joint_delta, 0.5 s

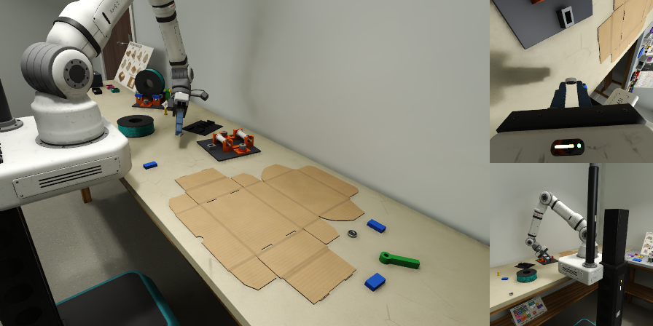R joints -27 46 113 -21 61 66, 401 96 892, -39 -54 -74, -24 -72 65, 21. Torso joints 571. Base. Camera -55 -822 1294, 57 68 -46, 78 -62 5

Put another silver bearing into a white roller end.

R499516444426518824479
